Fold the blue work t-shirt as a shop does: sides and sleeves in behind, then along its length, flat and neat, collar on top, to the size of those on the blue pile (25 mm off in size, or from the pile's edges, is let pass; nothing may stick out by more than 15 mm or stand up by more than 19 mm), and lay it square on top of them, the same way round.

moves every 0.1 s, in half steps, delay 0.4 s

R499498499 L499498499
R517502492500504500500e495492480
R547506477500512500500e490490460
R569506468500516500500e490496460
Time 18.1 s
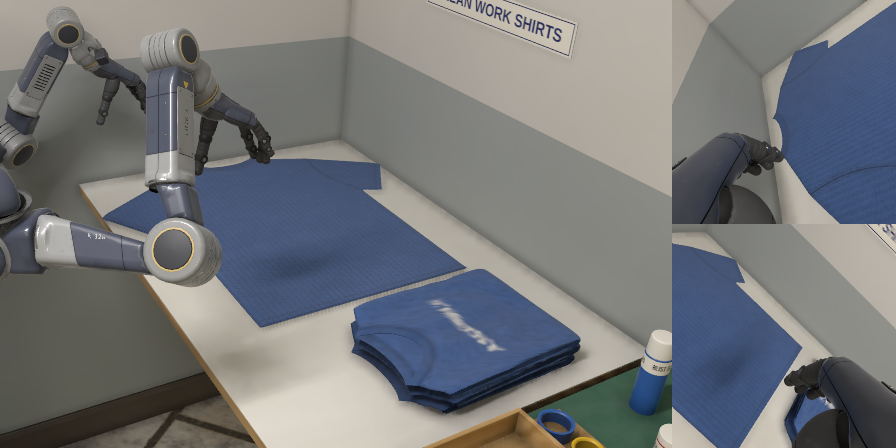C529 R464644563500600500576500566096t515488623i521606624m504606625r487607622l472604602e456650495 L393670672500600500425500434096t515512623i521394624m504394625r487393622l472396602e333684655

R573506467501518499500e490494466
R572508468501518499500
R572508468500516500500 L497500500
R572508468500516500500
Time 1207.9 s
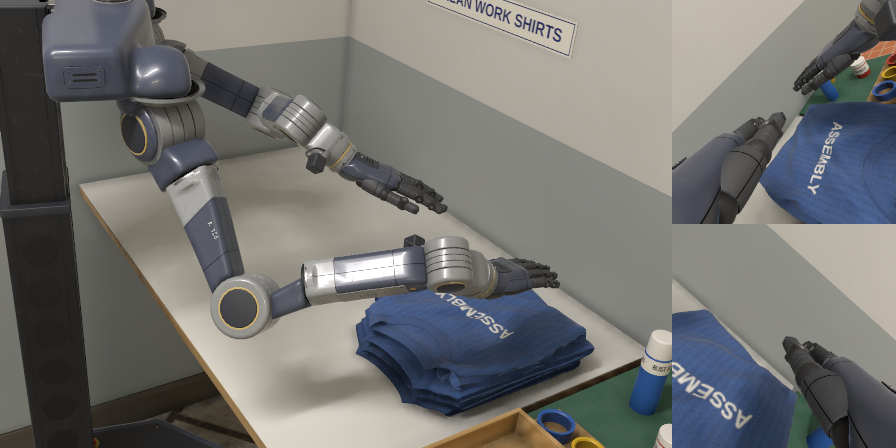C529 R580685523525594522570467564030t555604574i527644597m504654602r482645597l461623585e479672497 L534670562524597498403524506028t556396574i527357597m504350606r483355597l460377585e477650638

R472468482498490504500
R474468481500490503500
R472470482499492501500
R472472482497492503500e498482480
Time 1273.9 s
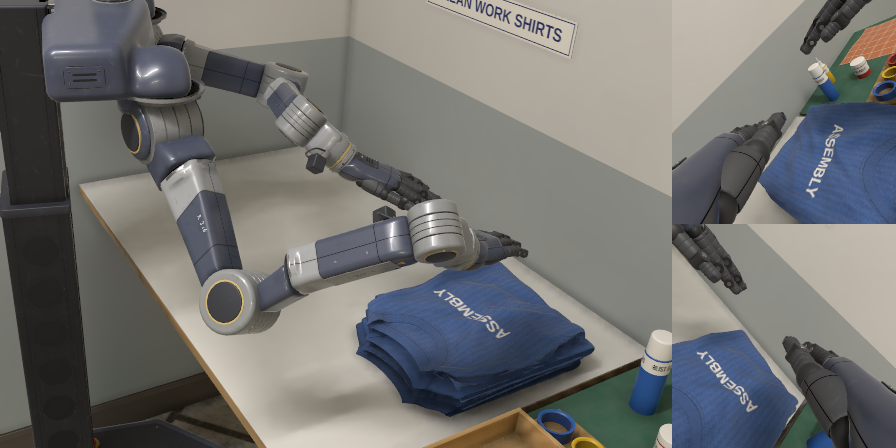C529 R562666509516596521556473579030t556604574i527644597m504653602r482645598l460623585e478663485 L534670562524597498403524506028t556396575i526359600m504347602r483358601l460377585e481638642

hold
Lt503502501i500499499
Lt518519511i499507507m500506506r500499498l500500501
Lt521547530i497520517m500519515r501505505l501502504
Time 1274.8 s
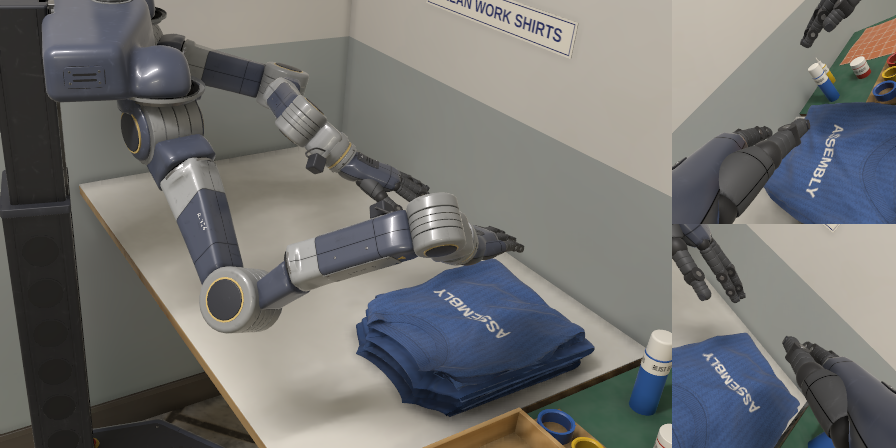C529 R560663507514597521554474580030t556604574i527644597m504653602r482645598l460623585e478661484 L534670562524597498403524506043t576423592i524371612m504359613r483362606l461378587e481638642

Lt489508498l501503502
Rt503498501i500498502 Lr500501500l501501501
Rt519481511i498490510m500494506r500498502
Rt521452530i496479519m500483515r502490510l502497504
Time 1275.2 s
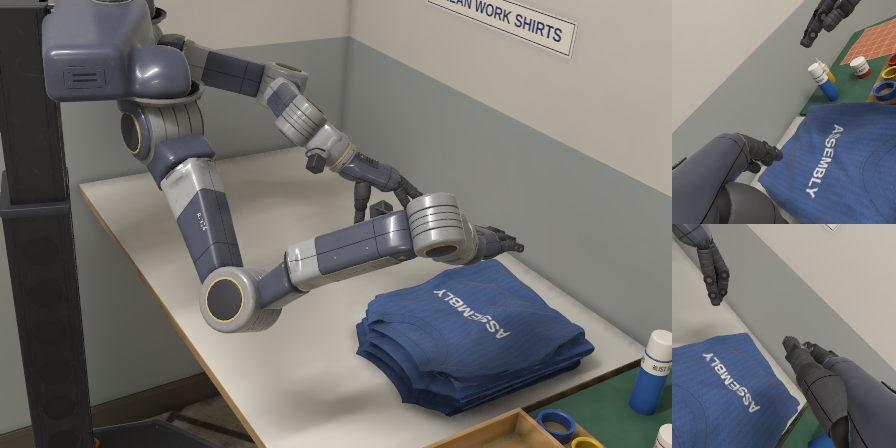C529 R560663508515597521554474580030t556604574i527644597m504653602r482645598l460623585e478661484 L534670562524597498403524506096t523508625i521394624m504391625r488391621l471394601e481638642

Rt500424544i495471522m499467520r503481515l506492509
Rt457409540i496472517m499466516r504475517l510486514
Rt445427523m500470509r503473514l510485513
Rt457456505m500484503r502481509
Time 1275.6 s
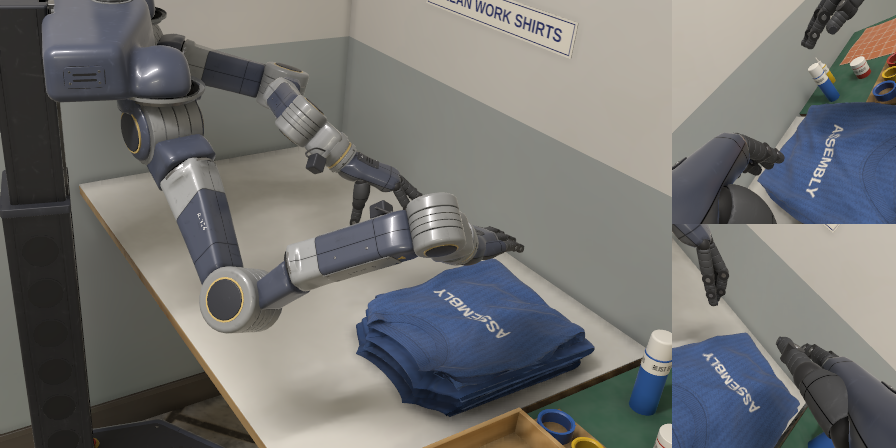C529 R560663507515597521554474580034t566595580i526638603m504650605r483644599l460622585e478661484 L534670562524597498403524506096t515513623i521396625m504393626r488393622l472395602e481638642

Rt481480497r501489505
Rt489493498
R494496500 L491498503
R489496500r500499500 L484494504500498500500
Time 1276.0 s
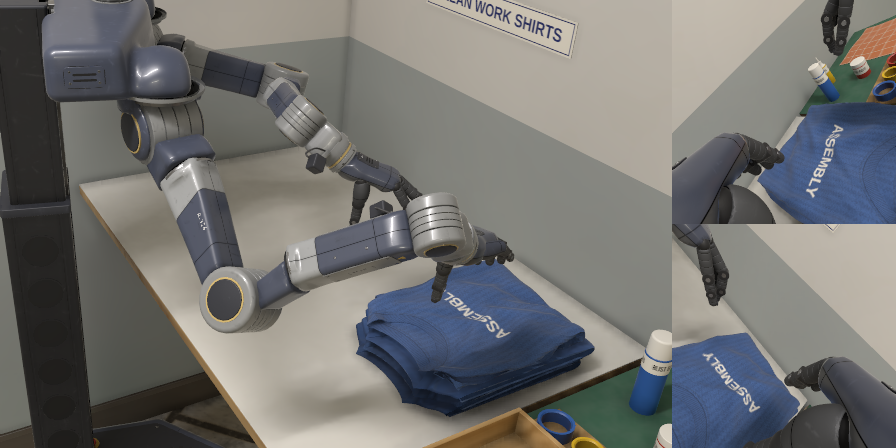C529 R560663508515597521554474580092t531500626i521604625m504611625r487614619l470608600e478661484 L534670562524597498403524506096t515513623i521396625m504393626r488393622l472395602e481638642

R482494498499502501500 L477492505
R479492498 L473490506500498503500
R476490498499504501500 L469488510
R476490498499504501500 L466488510500496503500
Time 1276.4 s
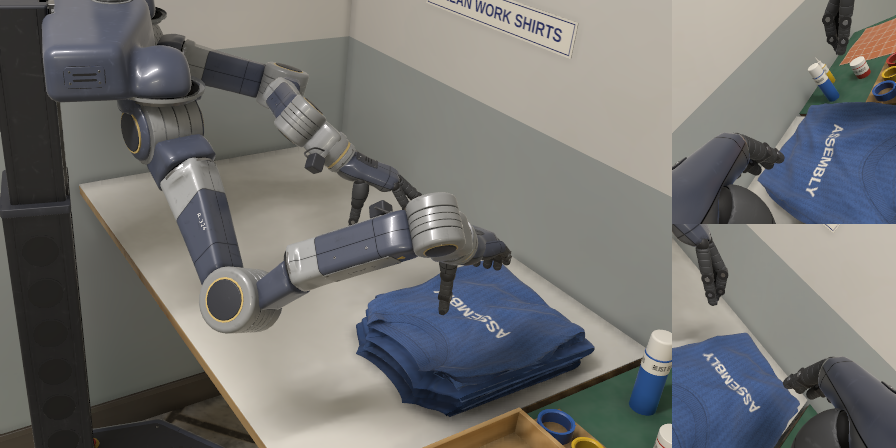C529 R560663507515597521554474580096t516488623i521602625m504607625r487607622l472604602e478661484 L533670562524597498403524506096t515513623i521396625m504393626r488393622l472395602e481638642

R475490496499504501500 L464488509e501494501
R473488495497504503500 L463488507501496501500e503490500
R470488495 L462486509501496501500
R472488496497502503500 L459486509500496503500
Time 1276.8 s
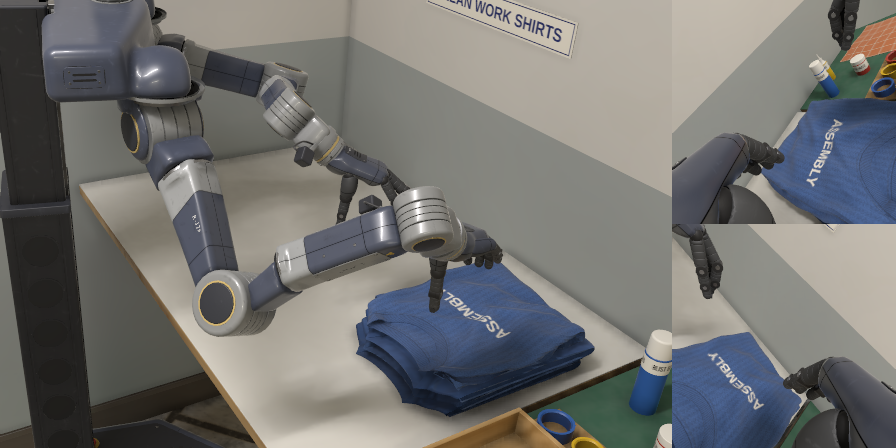C529 R556662506514597520556476579096t515488623i521602625m504607625r487607622l472604602e476662484 L527667563523597499403523505096t515513623i521396625m504393626r488393622l472395602e481638643

R472490496497504503500 L460486510500496503500
R472488496 L460486510500496503500
R472488496499504501500 L462486509500496503500
R473490495497504503500 L464486509
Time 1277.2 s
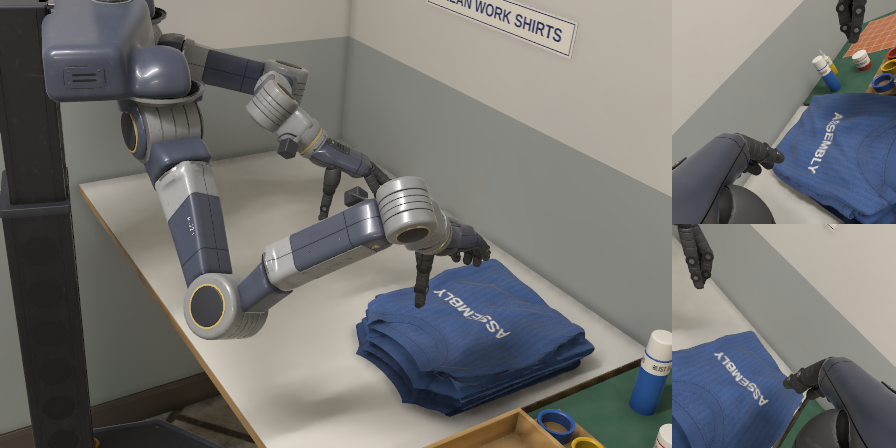C529 R550660505513598518558478578096t515488623i521602625m504607625r487607622l472604602e473663483 L519665565522598500402522501096t515513623i521396625m504393626r488393622l472395602e481637643

R476492498497504503500 L466488507500498503500
R477492496e487498493 L469490508501498504500e503492494
R479492498499502501500 L471490508
R482492498 L474490508501496501500
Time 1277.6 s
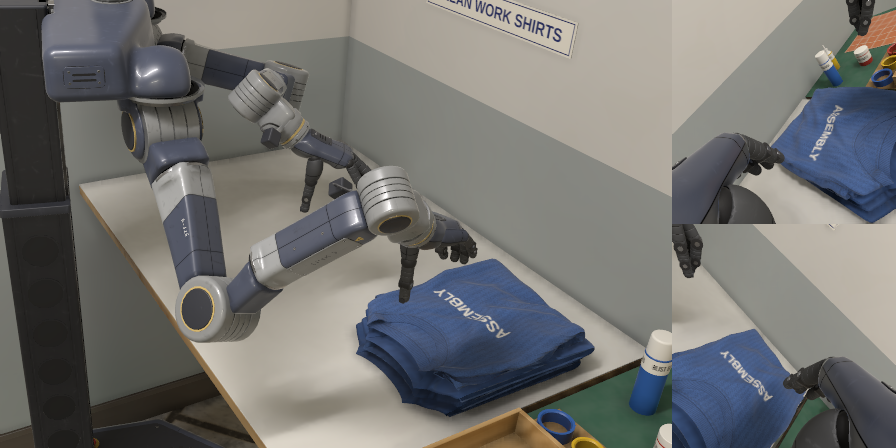C529 R545658504512598516561480577096t515488623i521602625m504607625r487607622l472604602e470664482 L511662567520598500402520498096t515513623i521396625m504393626r488393622l472395602e481637642

R486494500499502501500 L480494505
hold
hold
R499498501
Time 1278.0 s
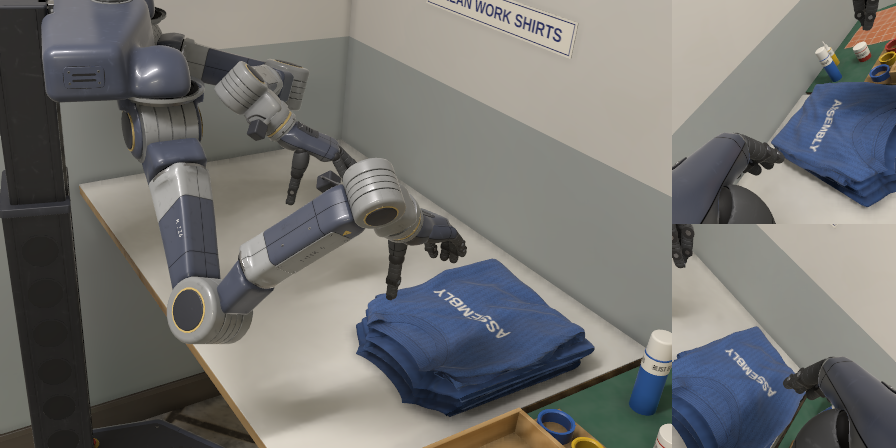C529 R540656503511598514562482576096t515488623i521602625m504607625r487607622l472604602e468664481 L505660568518598500402518497096t515513623i521396625m504393626r488393622l472395602e481636642

hold
hold
hold
hold
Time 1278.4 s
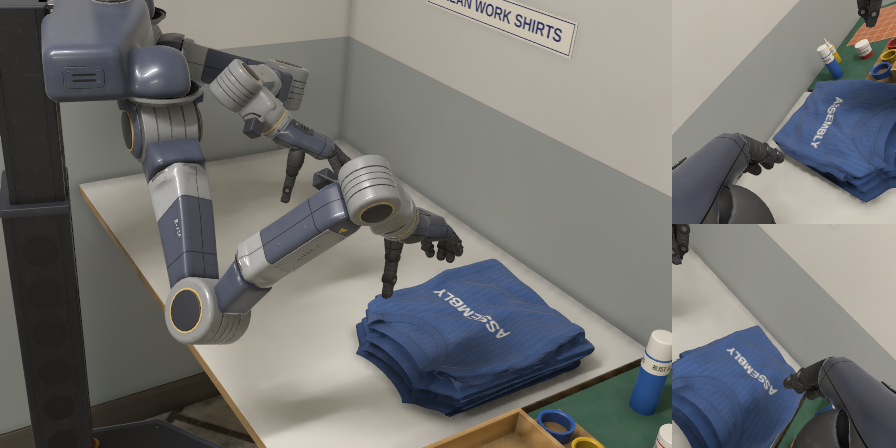C529 R539656502511599513563483576096t515488623i521602625m504607625r487607622l472604602e467664480 L503660568517598501402517496096t515513623i521396625m504393626r488393622l472395602e481636641

hold
hold
hold
hold
